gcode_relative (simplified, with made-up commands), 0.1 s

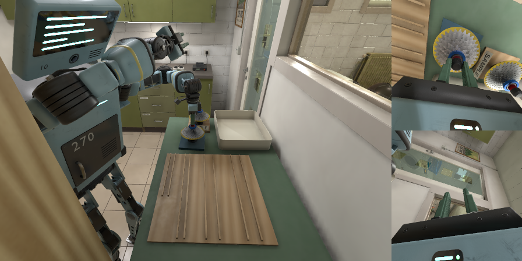R 321 356 579, 3 100 2, -54 0 84, 29. L 332 424 153, 0 0 -100, -46 89 0, 25. Base. Camera 715 -392 688, -34 76 -55, 91 41 1

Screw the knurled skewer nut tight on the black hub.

T2 G91 G1 X0.0 Y0.1 Z0.0 A-0.4 B-0.1 C-0.6 S14.2
